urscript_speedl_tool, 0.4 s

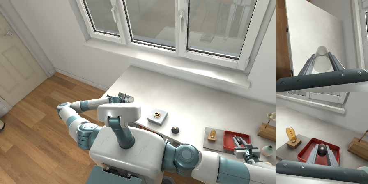R 477 1193 570, 5 50 86, 100 0 -5, 31. L -280 1125 967, 20 74 64, 37 -66 65, 58. Camera 1260, -12 73 68, 99 17 0

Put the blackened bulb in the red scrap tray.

speedl(in_tool([-0.024, -0.001, 0.012, 0.00, 0.00, 0.00]), a=5) # right
rq_move(205) # right
speedl(in_tool([0.000, 0.000, 0.000, 0.00, 0.00, 0.00]), a=5) # left
rq_move(156) # left
